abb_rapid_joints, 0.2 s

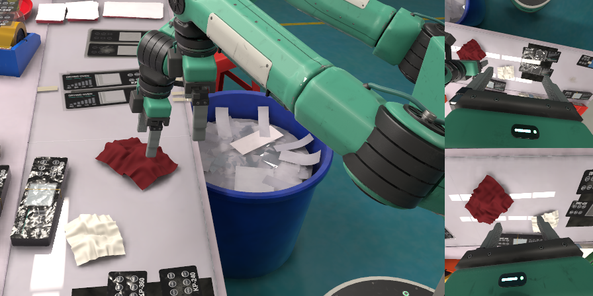R joints 108 37 -112 87 100 -73 38, 690 -218 914, 15 3 -99, -16 99 1, 78. L joints 119 8 -98 70 -62 97 -119, 617 -28 1121, 0 0 -100, 0 100 0, 110. Torso joints 526. Camera 725 739 1679, -16 -76 -63, -99 15 7
T_ROB_R: MoveAbsJ [108.0,36.8,-112.0,87.2,99.6,-72.8,38.2], vmax, fine, tool0;
T_ROB_R: g_MoveTo 78.0;
T_ROB_L: MoveAbsJ [119.3,8.0,-98.1,69.6,-61.7,96.7,-118.8], vmax, fine, tool0;
T_ROB_L: g_MoveTo 110.0;
Set_torso [526.0];

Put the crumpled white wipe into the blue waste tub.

T_ROB_R: MoveAbsJ [105.6,30.2,-111.9,79.7,99.8,-70.2,36.1], vmax, fine, tool0;
T_ROB_R: g_MoveTo 75.0;
